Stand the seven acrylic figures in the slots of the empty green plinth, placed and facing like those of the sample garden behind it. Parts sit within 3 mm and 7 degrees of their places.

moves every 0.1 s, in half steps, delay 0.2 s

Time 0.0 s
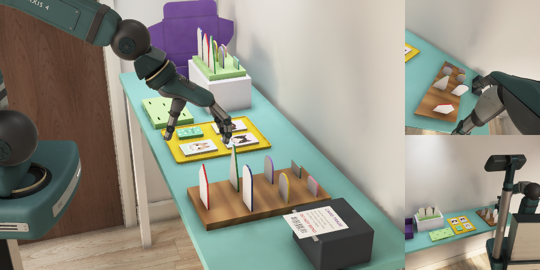C527 R493630505500600501600500493096t515488623i521606624m504606625e382545508

hold
B502500505
B507500518
B513500535
B519501551
R501500502 B523501562
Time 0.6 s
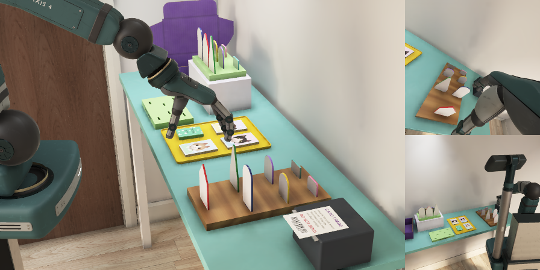C527 R496630510500600501600500498096t515488623i521606624m504606625e385545507

B525502567
B525502567
B524501562
B520501551
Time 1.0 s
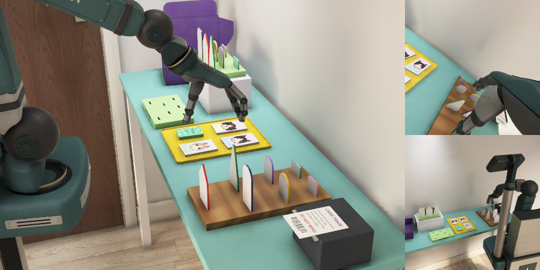C527 R504630533500600501598500518096t515488623i521606624m504606625e395545508

B515501539
B509500523
hold
R499500498
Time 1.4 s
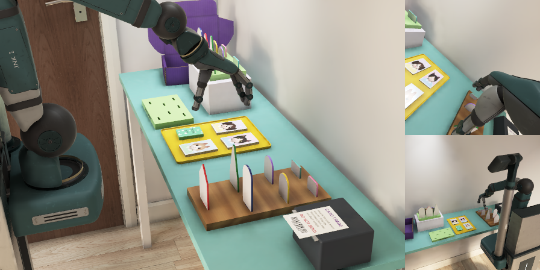C527 R507630547500600501596500529096t515488623i521606624m504606625e402545510

hold
hold
hold
Rm500499500
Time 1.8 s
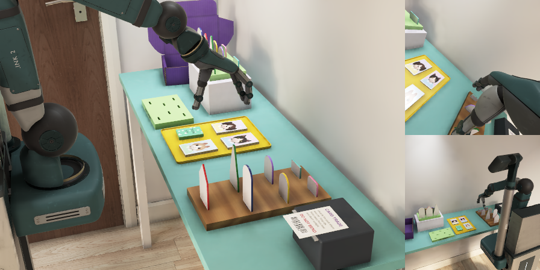C527 R507630547500600501596500529096t515488623i521606624m504606625e402545510

Ri498500500m500488501
Ri496500500m500457488
Ri495500500m501442464
Rm502456455
Ri498500500m502480465
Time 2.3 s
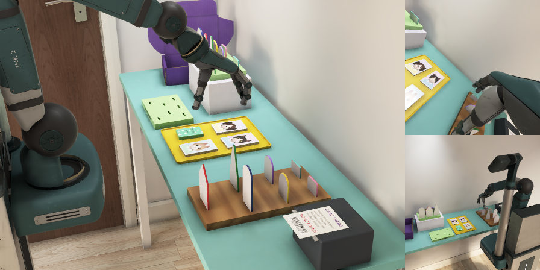C527 R507630547500600501596500529087t515488623i518605624m504576620e402545510

Rm501495485
Rm500498493
Rm500500495
R502500499t500510501i499490501
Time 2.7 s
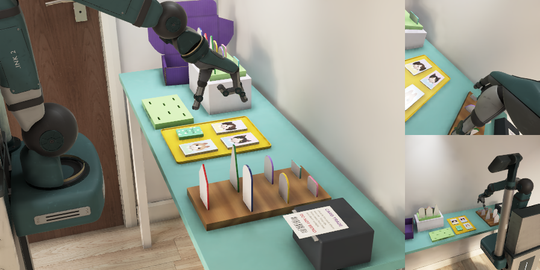C527 R507630547500600501596500529071t515488623i516605624m506544579e402545510

R507500496499500503500t500512501i500489501
R521500488495500507500t500513501i500487500
R544500476491502513500t500510496i500487490
R569500463486502521500t500511490i500486484
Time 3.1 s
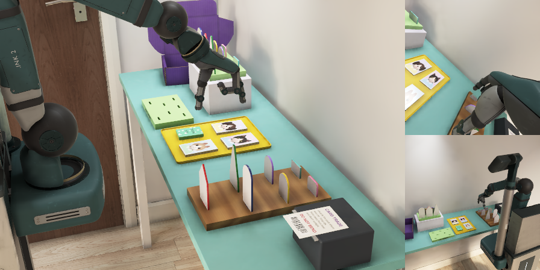C527 R508630546498600500596502529056t515498624i515595625m506544574e404544511

R591502450483502529500t501513483i501489484
R606510438484502535500i501490491
R614524432485502537500t500511491i501490497
R613542430489500537500t500511497i501488500
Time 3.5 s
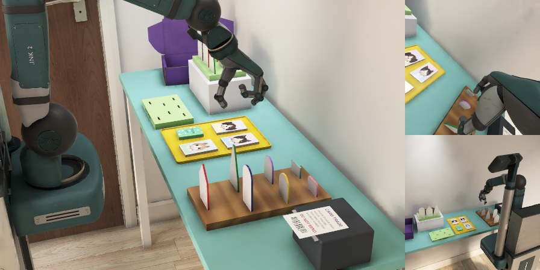C527 R523630538481598490594522527032t517513612i516578609m506544574e429545516

R611564431492500538500t501510499i502488500
R601578438495500534500t501509499i501488500
R584580449498498528500i501495500
R560564463498498519500t501506500i501495500
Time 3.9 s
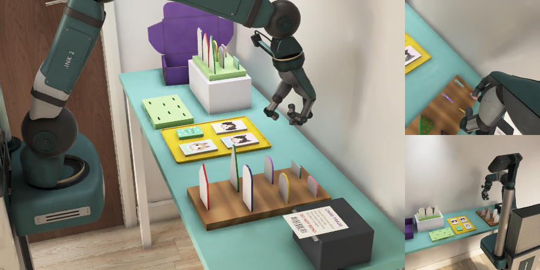C527 R545640523453587483584550524014t517525607i518564608m506544574e465559516

R535538480500500509500t500506500i500497500
R513516491499500503500i500499499
R504504498500500500500t500500499i501495498m500500499
Rt500499500i500499500m500500501
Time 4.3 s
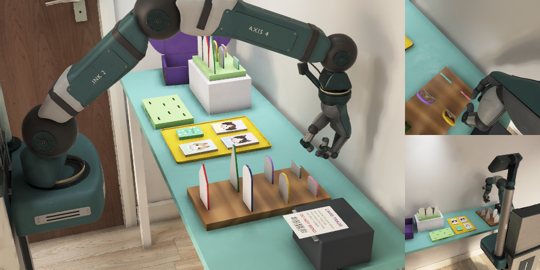C527 R556651516443580482576560524002t518533607i518557608m506544574e479571515

Rt500503500
Rm500500501
Rt500502499i500498499m500500499
Rt498500504i501495497m500500498
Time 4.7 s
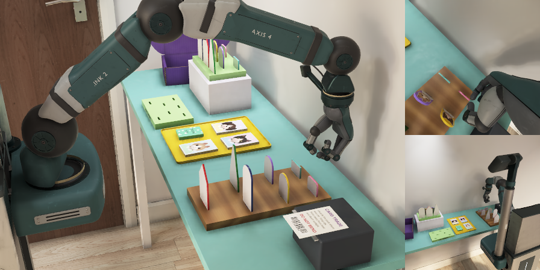C527 R556652516443580482576560524000t517535606i519556608m506544575e479571515

Rt497507506m500500498
Rt497506506
Rt496502506
Rt497496507
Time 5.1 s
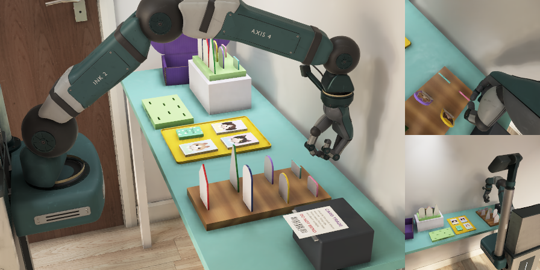C527 R556652516443580482576560524000t515539611i519552605m506543573e479571515

Rt497495506
Rt498496505
Rt499497503
Rt499497502
Rt499497502
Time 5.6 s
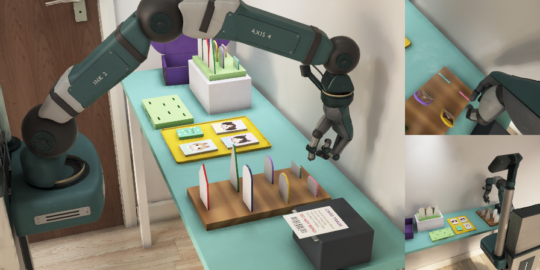C527 R556652516443580482576560524000t510532621i520552605m506543572e479571515

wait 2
Rt503489499i499505503m500500502
Rt506487491
Rt505487484
Rt503493486
Rt501500492
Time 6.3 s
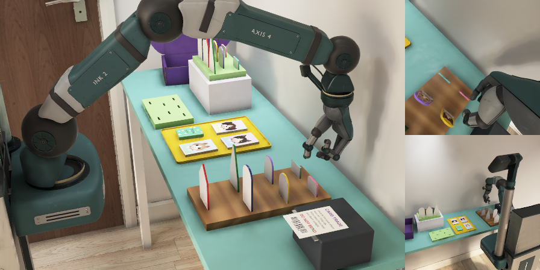C527 R556652516443580482576560524014t515521614i519556608m506543574e479571515

Rt501506498
Rt502511500
Rt501512500
Rt498509502
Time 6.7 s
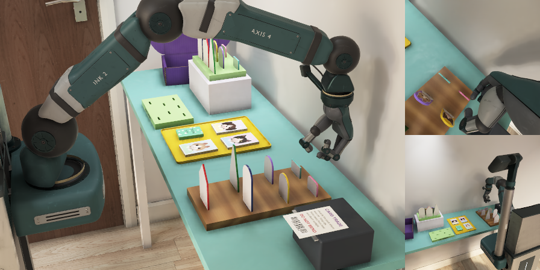C527 R556652516443580482576560524011t517524607i519557608m506543574e479571515

Rt498511503
Rt498508504
Rt498505505
Rt497501506
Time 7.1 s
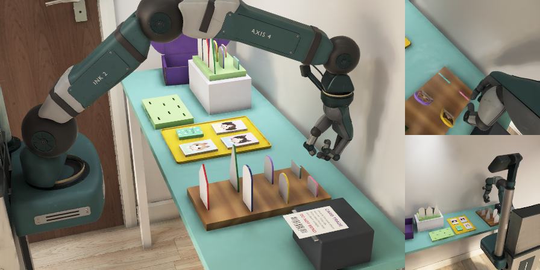C527 R556652516443580482576560524000t515537610i519557608m506543574e479571515

Rt497499506
Rt498498505
Rt499497504
Rt499497503
Rt499497503
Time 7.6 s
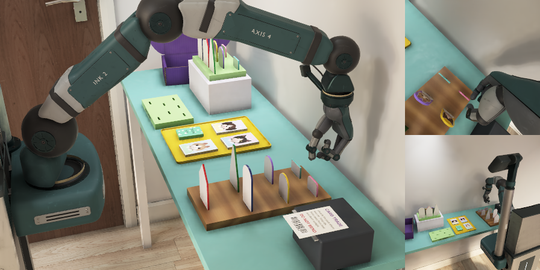C527 R556652516443580482576560524002t511533621i519557608m506543574e479571515

hold
Rt499498502
Rt500498501
Rt501499500
R500502500
R500508500t501500500
R500520500
R501534502
R501548502
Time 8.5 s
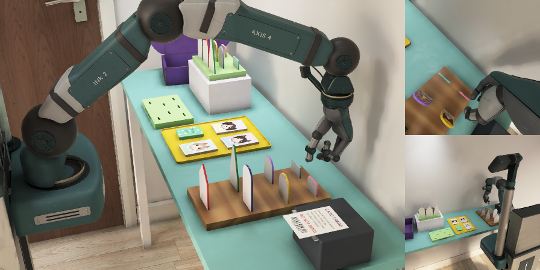C527 R556654516443580482576560524003t512531622i519557608m506543574e479572515

R500556500
R499554498
R497546499
R496536500
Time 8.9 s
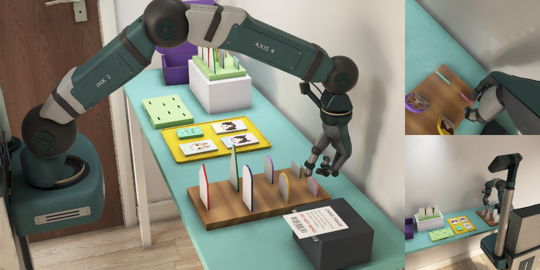C527 R556665516442580482576560524004t512531622i519557608m506543574e482575515

R496522500
R495508498
R495502498
hold
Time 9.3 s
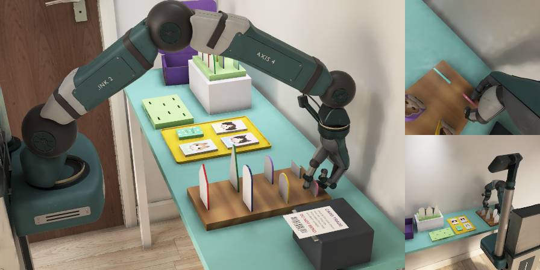C527 R555670516443580482576560524003t512531622i519557608m506543574e483576515

hold
hold
Rt500495501
Rt502505500
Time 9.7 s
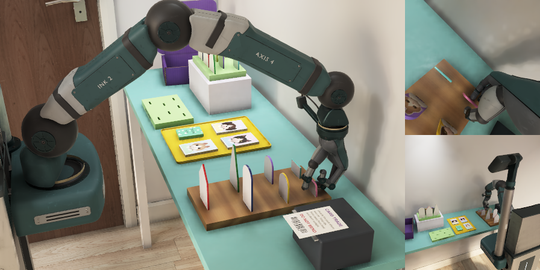C527 R555670516443580482576560524004t512531622i519557608m506543574e483575515

Rt503510498
Rt503510499
Rt503510498
Rt503510498
Rt503509497
